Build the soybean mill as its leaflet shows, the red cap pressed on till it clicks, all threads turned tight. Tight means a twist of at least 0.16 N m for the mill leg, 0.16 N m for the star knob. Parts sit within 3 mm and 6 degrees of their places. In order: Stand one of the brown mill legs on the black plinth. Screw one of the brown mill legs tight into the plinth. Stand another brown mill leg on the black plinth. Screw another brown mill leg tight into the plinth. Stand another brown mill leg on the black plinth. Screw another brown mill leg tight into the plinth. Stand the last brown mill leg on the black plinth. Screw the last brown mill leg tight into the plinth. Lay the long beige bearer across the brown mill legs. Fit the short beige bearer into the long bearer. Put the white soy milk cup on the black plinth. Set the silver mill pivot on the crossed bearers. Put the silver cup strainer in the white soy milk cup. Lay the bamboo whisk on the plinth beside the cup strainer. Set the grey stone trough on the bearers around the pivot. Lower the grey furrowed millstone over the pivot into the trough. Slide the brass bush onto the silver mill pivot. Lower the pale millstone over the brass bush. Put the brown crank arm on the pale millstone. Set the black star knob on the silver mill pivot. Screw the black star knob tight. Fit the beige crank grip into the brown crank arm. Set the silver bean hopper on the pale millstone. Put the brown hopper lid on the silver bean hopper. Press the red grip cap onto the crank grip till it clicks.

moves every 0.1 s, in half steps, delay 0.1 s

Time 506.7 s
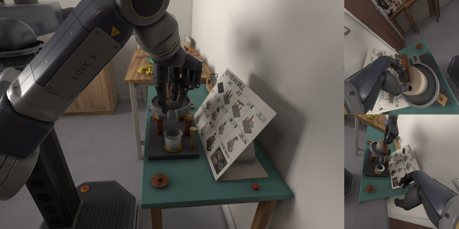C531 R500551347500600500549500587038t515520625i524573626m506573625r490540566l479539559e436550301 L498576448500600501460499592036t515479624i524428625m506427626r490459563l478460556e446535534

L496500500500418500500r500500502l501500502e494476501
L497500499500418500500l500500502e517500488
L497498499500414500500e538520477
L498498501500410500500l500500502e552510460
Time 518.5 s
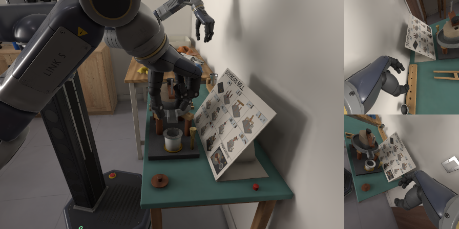C531 R499551340500600500573500569038t515520625i524573626m506573625r490540566l479539559e425550313 L543552528500600500442500582043t516482624i524424625m506425625r490460566l478461560e461538561

B507507486
hold
hold
hold
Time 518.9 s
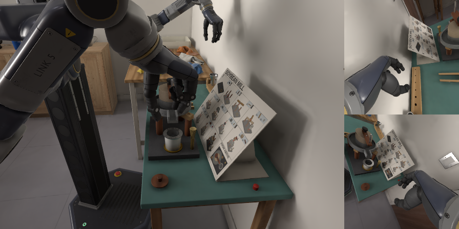C531 R497551338500600500575500566038t515520625i524573626m506573625r490540566l479539559e422550315 L548551524500600500445500584043t516482624i524424625m506425625r490460566l478461560e473538561

hold
hold
hold
hold
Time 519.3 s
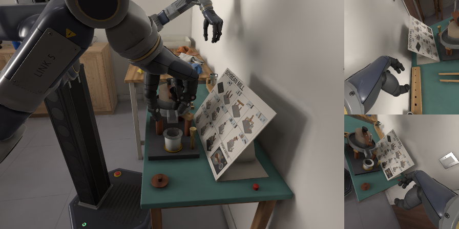C531 R498551338500600500575500566038t515520625i524573626m506573625r490540566l479539559e422550315 L549551524500600500445500584043t516482624i524424625m506425625r490460566l478461560e473538561

hold
hold
L496512515500490500500t499499500i500502500m500501500
L494530531500478500500t500495500m500502500l500500499
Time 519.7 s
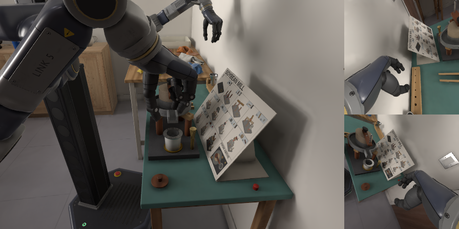C531 R497551338500600500575500566038t515520625i524573626m506573625r490540566l479539559e422550315 L549551524500600500445500583043t516482624i524424625m506425625r490460566l478461560e473538561

L489546549500466500500t500499500i500501500m500501500l501500500
L486558563500458500500t500494500i500502500m500503500r500500499l501499499
L485572574500450500500t500501500i501500500m500499500r500500501l501500500e429538513
L487578580500446500500i500499500r500500501e430538509
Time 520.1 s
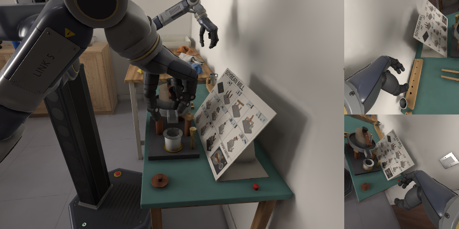C531 R498551338500600500575500566038t515520625i524573626m506573625r490540566l479539559e422550315 L547563536500600500424500565037t515478624i524426625m506427625r490460566l479461559e463545564

L494580581500444500500i500499500r500500501e444540503
L505580581502444499500e458536499
L516580580502444499500e472530497
L523578582502446499500e491528495
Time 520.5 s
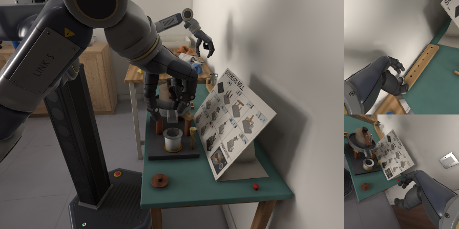C531 R498551338500600500575500566038t515520625i524573626m506573625r490540566l479539559e423550315 L547581554499600500404499527040t515480624i524426625m506425625r490460567l479461560e450553565

L531576580502446499500e508524494
L540574576502448499500e524520494
L544576575502450499500e534522492
L542578571502454499500e542520490
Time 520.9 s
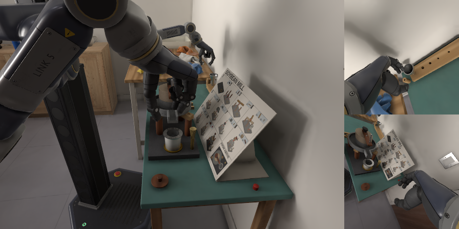C531 R498551338500600500575500566038t515520625i524573626m506573625r490540566l479539559e422550315 L554598572499600500401499486040t515480624i524426625m506425625r490460567l479461560e451559564

L536574558502462499500e538522488
L527568543502470499500e536522487
L517558528502480499500e526520489
L509546516502490499500e516516491
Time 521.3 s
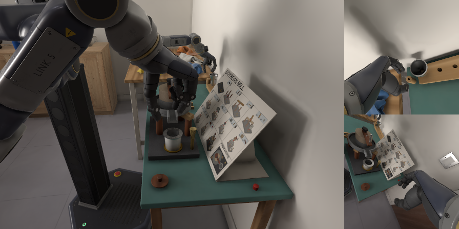C531 R498551338500600500575500566038t515520625i524573626m506573625r490540566l479539559e423550315 L562615584499600499408499461040t515480624i524426625m506425625r490460567l479461560e460564561

L503532507502496499500
L501522502
L499512498
L499504498
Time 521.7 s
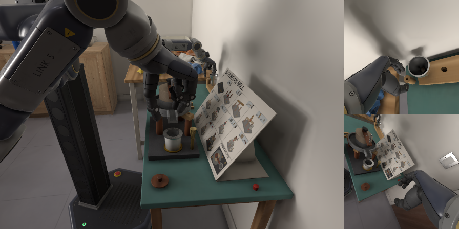C531 R498551338500600500575500566038t515520625i524573626m506573625r490540566l479539559e422550315 L563622585500600500409500458040t515480624i524426625m506425625r490460567l479461560e462567560

hold
L497500499
hold
hold
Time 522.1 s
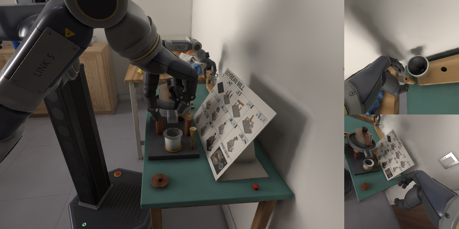C531 R498551338500600500575500566038t515520625i524573626m506573625r490540566l479539559e422550315 L563622585500600500409500458040t515480624i524426625m506425625r490460567l479461560e462567560

L498508501
L500518500
L499526498
L497530499
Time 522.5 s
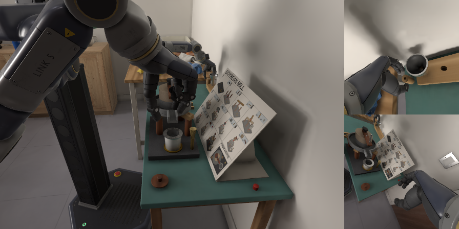C531 R498551338500600500575500566038t515520625i524573626m506573625r490540566l479539559e422550315 L563625585500600500409500458040t515480624i524426625m506425625r490460567l479461560e462568559

L497526499
L498518501
L498508501
L499502498
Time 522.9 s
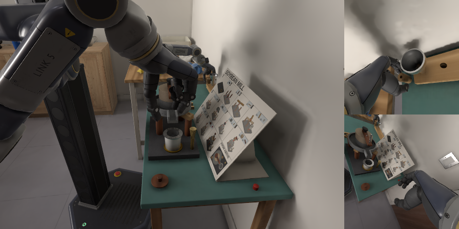C531 R498551338500600500575500566038t515520625i524573626m506573625r490540566l479539559e422550315 L563630585500600500409500458040t515480624i524426625m506425625r490460567l479461560e463571558

L499500498
hold
hold
Lt500496500i500504500m500504500
Lt500488500i500512500m500512500
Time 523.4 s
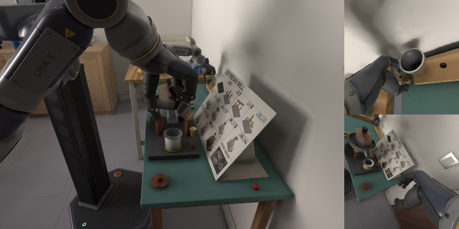C531 R498551338500600500575500566038t515520625i524573626m506573625r490540566l479539559e422550315 L563631585500600500409500458040t515480624i524426625m506425625r490460567l479461560e463571558

hold
Lt500499500i500501500m500501500
Lt500494498i499503499m500502499r500500498l500500499
Lt501488496i499505498m500505497r500500497l500500498
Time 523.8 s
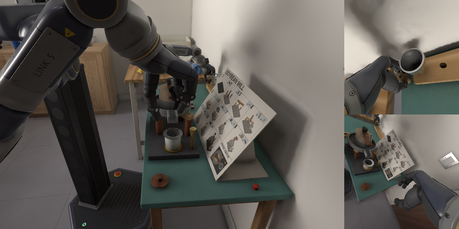C531 R498551338500600500575500566038t515520625i524573626m506573625r490540566l479539559e422550315 L563631585500600500409500458024t515472624i524434625m506433625r490460566l479461559e463571558

L498496501t501482495i499509498m500509497r500500497l500500497
L498478501r500500497
L497454499t500492498i499504499m500505499r500500497l501499497e494476511
L496426495m500506498r500500497e492464517
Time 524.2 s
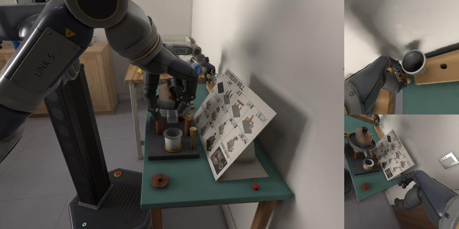C531 R498551338500600500575500566038t515520625i524573626m506573625r490540566l479539559e422550315 L563628585500600500409500458018t516468623i524436625m506435625r490460563l479461557e463571558

L493406490499504498500r500500497l501499498e490460517
L491390480499508498500t500491498i500505499r500500497l500500498e488452518
L486384469498514501500l500500498
L479388452498522501500t501488497m500506498r500499497l500500498
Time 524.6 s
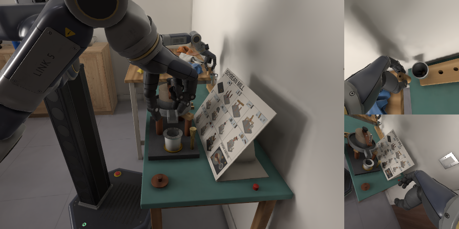C531 R498551338500600500575500566038t515520625i524573626m506573625r490540566l479539559e423549315 L562610583501600500408501461018t515469624i523436625m506435625r490460560l479460554e460562562

L472398436500528500500t501486496i499506498m500507498l500499498
L466416417501536502500e474470509
L462434403499542503500t501485495i498508498m500509497r499499499e479476507
L458450394496546502500l500499499e476488504
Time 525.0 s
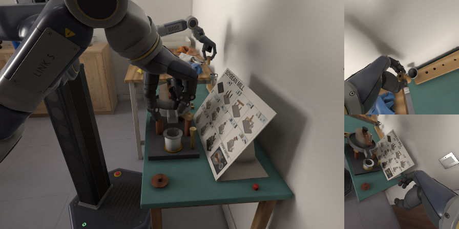C531 R498551338500600500575500566038t515520625i524573626m506573625r490540566l479539559e422550315 L555586566500600501401500485017t515468624i524437625m506435625r490459557l479459552e454554565

L455462388498550501500e481498502
L454468389498550501500i499507498r500498499e489500500
L455470387498550501500
L455470387498550501500
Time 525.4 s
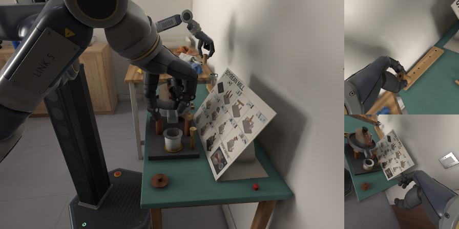C531 R498551338500600500575500566038t515520625i524573626m506573625r490540566l479539559e422549315 L546578542500600500402500521017t516468624i523437625m506435625r490458556l478458551e450552565

L455470387497550503500e520494500
L455468387499550503500e524486500
L456468384498550501500e534488498
L454468385498550501500e544488496
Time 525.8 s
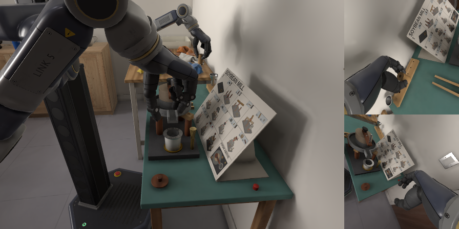C531 R498551338500600500575500566038t515520625i524573626m506573625r490540566l479539559e423550315 L536571517499600501417499556017t516468624i524437625m506435625r490457556l478458551e453551565

L455470387498550501500e554486494
L456468386498550501500e565484489
L455468387499550503500e575476482
L455468387499550503500e585472474
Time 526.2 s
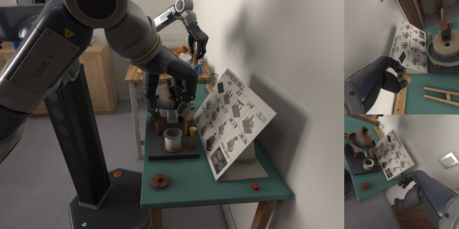C531 R498551338500600500575500566038t515520625i524573626m506573625r490540566l479539559e423550315 L527564492499600502444498583017t516468624i524437625m506435625r490457556l478458551e464548564

L455470387498550501500e590474465
L455470387498548501500e594472456
L454468389498548501500t501488496i499506498m500508497e595468443
L454468389498548501500t501486496i499507498e596464430
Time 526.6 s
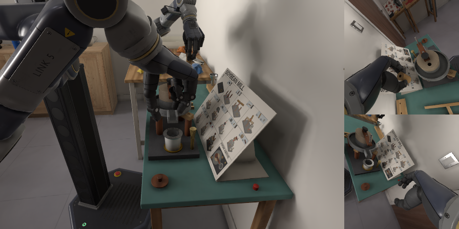C531 R498551338500600500575500566038t515520625i524573626m506573625r490540566l479539559e422549315 L517558467499600502478497598017t516468624i524437625m506435625r490457556l478458551e483541556

L455470388498550501500m500509497e594462415
L455472388500550500500t501487496i499506498m499507497e590464402
L454474391500548500500t501486496m499508497e582472392
L457482401498542501500t501485495i499507498e565482395
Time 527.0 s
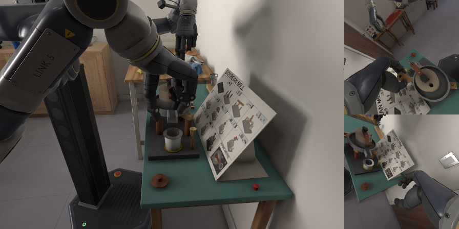C531 R498551338500600500575500566038t515520625i524573626m506573625r490540566l479539559e422550315 L507551442499600503516497599017t516469624i524437625m506435625r490457556l478458551e504532538

L463494416498536501500m500508497e549492407
L473508440500528500500e532500429
L480520461500520500500e519506454
L489524479498510501500
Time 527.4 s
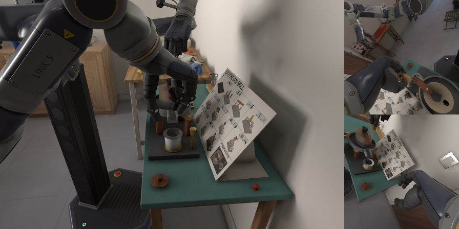C531 R497551338500600500575500566038t515520625i524573626m506573625r490540566l479539559e422550315 L500551425500600504541496591017t516468624i524437625m506435625r490457556l478458551e515529518

L495520493
L498512501
L499506503
hold
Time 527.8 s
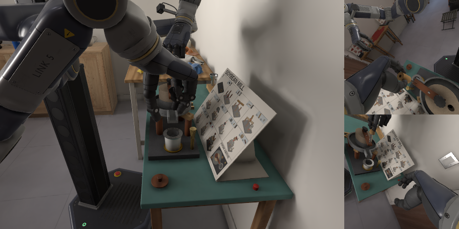C531 R498551338500600500575500566038t515520625i524573626m506573625r490540566l479539559e422550315 L500555423499600503543497590017t516468624i524437625m506435625r490457556l478458551e517531515

hold
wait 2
L498500505
L499500507
hold
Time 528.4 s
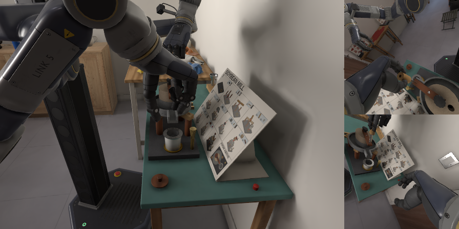C531 R498551338500600501575500566038t515520625i524573626m506573625r490540566l479539559e422550315 L500555423499600503543497590017t516468624i524437625m506435625r490457556l478458551e517532515

hold
hold
L498504505496500502500
L500510509493500505500
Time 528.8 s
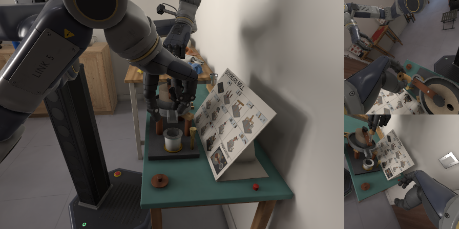C531 R498551338500600500575500566038t515520625i524573626m506573625r490540566l479539559e422550315 L500556423499600503543498590017t516468624i524437625m506435625r490457556l478458551e517532515

L501510508
L500508504
L498508501
L496508502
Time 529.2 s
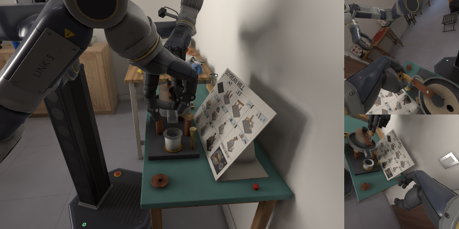C531 R498551338500600500575500566038t515520625i524573626m506573625r490540566l479539559e422550315 L500558424497600500543501590017t516468624i524437625m506435625r490457556l478458551e516536517

hold
L499502503
L499500503
hold
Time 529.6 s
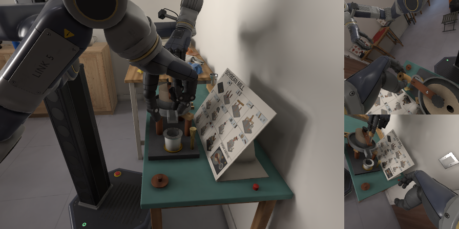C531 R498551338500600500575500566038t515520625i524573626m506573625r490540566l479539559e422550315 L500559424497600501543501590017t516468624i524437625m506435625r490457556l478458551e516536518

hold
L499508503
L499518503
L499528503
L499534503497500499500e497518508
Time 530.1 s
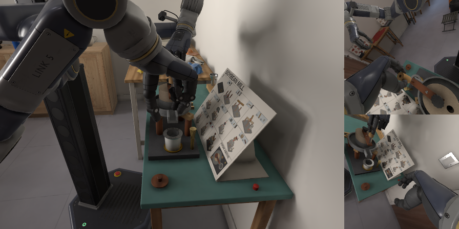C531 R497551338500600500575500566038t515520625i524573626m506573625r490540566l479539559e422550315 L500561424497600501543501590017t516468624i524437625m506435625r490457556l478458551e516538518

L497540503e496516511
L497540503e496520506
L497532503500500500500
L497522503
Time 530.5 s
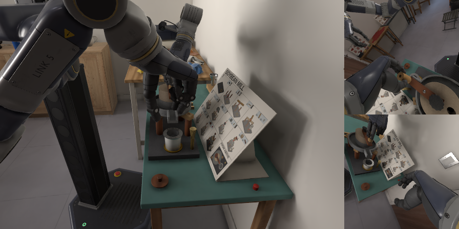C531 R497551338500600500575500566038t515520625i524573626m506573625r490540566l479539559e422550315 L500570424497600500543501590017t516468624i524437625m506435625r490457556l478458551e515542520

L499512503
L498504501
hold
hold
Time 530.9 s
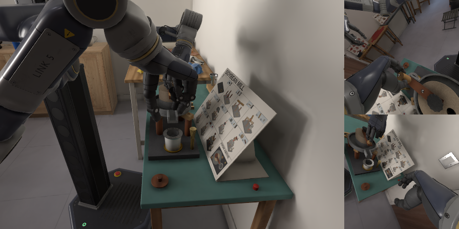C531 R498551338500600500575500566038t515520625i524573626m506573625r490540566l479539559e422550315 L500573424497600500543501590017t516468624i524437625m506435625r490457556l478458551e515544520

L499500503
hold
Lt501489497i499506498m500506498
Lt500496499i499502499m500502499
Lt500501500i500499500m500499500
Lt500502500i500498500m500498500
Lt500503500i500497500m500497500
Lt500504500i500496500m500496500
Lt500508500i500492500m500493500r500502504l500501504
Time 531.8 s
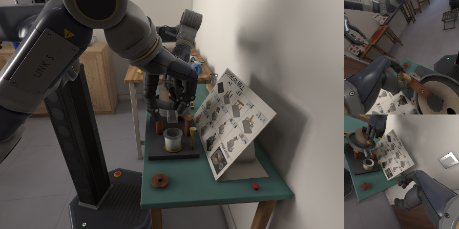C531 R498551338500600500575500566038t515520625i524573626m506573625r490540566l479539559e422550315 L500573424497600500543501590023t515471624i524434625m506432625r490457556l478458551e515544520

Lm500495500r500501503l500501503
L496498502500502500500t500506500r500502507l501502506
Lr500500504l500501503
L499498503r500500504l500500503
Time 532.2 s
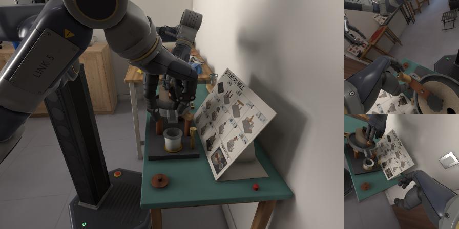C531 R498551338500600500575500566038t515520625i524573626m506573625r490540566l479539559e422550315 L499573424497600500544501590037t515479624i524427625m506427625r490459561l479460555e515544520

Lr500500502l500500502
Lr500500502
L498496501t500505500i500495500m501495500l500500502
L498478501t500513500i500487500m501487500r500500502l501500501
L500456504t500516500i500484500m500484500r500501501l501500501
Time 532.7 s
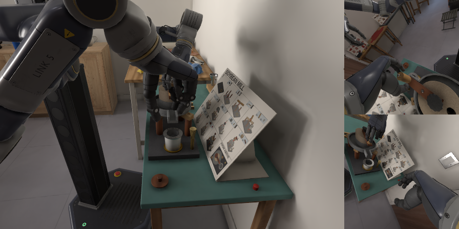C531 R498551338500600500575500566038t515520625i524573626m506573625r490540566l479539559e422550315 L500573424497600500544501590039t515480624i524426625m506426625r490459564l478461558e515544520

L504434514500494500500r500501501e498464505
L510424528500484500500t500506500e489456525
L525450563501462502500m500499500e465474570
L543486597502440504500e437496606
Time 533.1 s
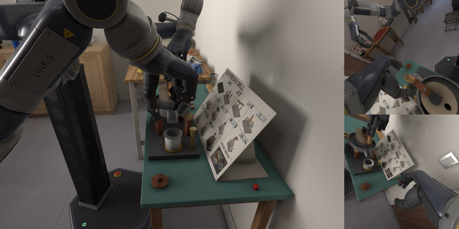C531 R498551338500600500575500566038t515520625i524573626m506573625r490540566l479539559e422549315 L501560427497600500539501592070t515495624i524411625m506411625r490460566l479461559e514537522

L550512614501432506500e416512618
L550526614501432506500e407522606
L551530611501434506500e399524594
L550532609500434504500e397522578
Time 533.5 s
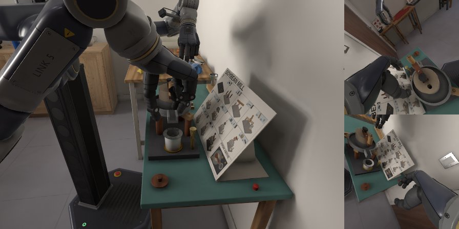C531 R498551338500600500575500566038t515520625i524573626m506573625r490540566l479539559e422550315 L511561450494600498491501600071t515496624i524410625m506411625r490460566l479461559e497539546

L547534608500434504500e396522561
L548532610500434504500e403522547
L548532610499434503500e410516533
L548534610499434503500e414512527
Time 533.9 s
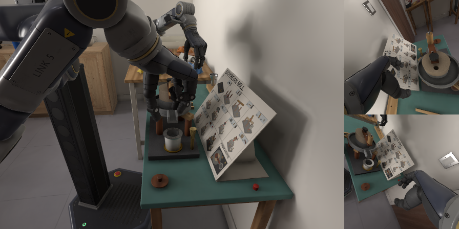C531 R498551338500600500575500566038t515520625i524573626m506573625r490540566l479539559e422549315 L523568474492599493443501582071t515496624i524410625m506411625r490460566l479461559e474544561

L550534609497432503500e427508517
L550532609496432502500e439508509
L547532608496434502500e447510508
L546532609496434502500e459506505
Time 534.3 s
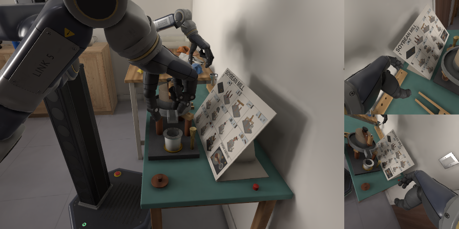C531 R498551338500600500575500566038t515520625i524573626m506573625r490540566l479539559e423550315 L534575498494599486410501543071t515496624i524410625m506411625r490460566l479461559e456547565

L547532608498434501500e473502503
L547532608497432499500e487498499
L547532608497432499500e497502499
L547532608497434499500e506508499
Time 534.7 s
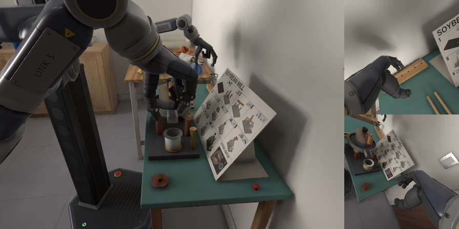C531 R498551338500600500575500566038t515520625i524573626m506573625r490540566l479539559e423550315 L545583522501598482400500493070t515496624i524410625m506411625r490460566l479461559e449548566

L549532607497434497500e521508497
L548534605497432497500e533506496
L548534604497432497500e541508495
L547536602498434496500e549514492
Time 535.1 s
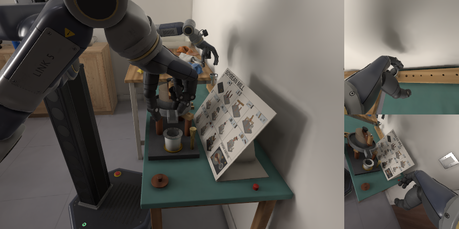C531 R498551338500600500575500566038t515520625i524573626m506573625r490540566l479539559e422550315 L556590546512598481416499445070t515496624i524410625m506411625r490460566l479461559e452550565

L541536589498444496500e548516490
L536538572498454496500e545516489
L524538550501466497500
L515536530502476499500
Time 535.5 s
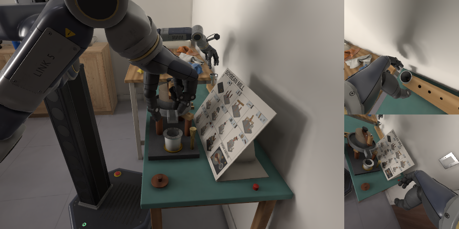C531 R498551338500600500575500566038t515520625i524573626m506573625r490540566l479539559e422550315 L565599566521597486447499415070t515496624i524410625m506411625r490460566l479461559e462553564

L508530514502488499500
L503522503
L500512500
L500504500
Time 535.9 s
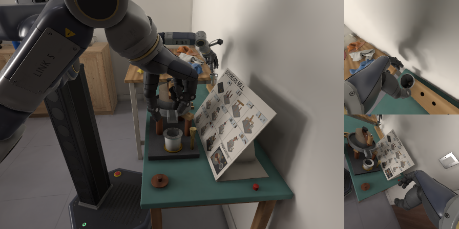C531 R498551338500600500575500566038t515520625i524573626m506573625r490540566l479539559e422550315 L567606571523597489457500410070t515496624i524410625m506411625r490460566l479461559e465557562

hold
hold
hold
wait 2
L498498496
